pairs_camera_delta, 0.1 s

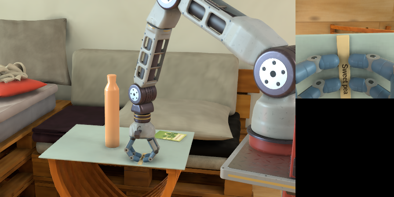R -21 224 1589, -1 97 24, -98 -5 18, 11, tips 18 -14 131, 18 13 131, -18 13 131, -18 -14 131. Base. Camera 1159, 1 -97 -24

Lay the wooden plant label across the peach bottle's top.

position x=+0 y=+0 z=+0 rotation rx=-0.1 ry=+0.0 rz=-0.1 grip=-11 thumb thumb_x=+0 thumb_y=+1 thumb_z=-1 index index_x=+0 index_y=-5 index_z=-2 middle middle_x=+0 middle_y=-5 middle_z=-2 ring ring_x=+0 ring_y=+5 ring_z=-2 | base forward=+0 left=+0 turn_left=+0.0
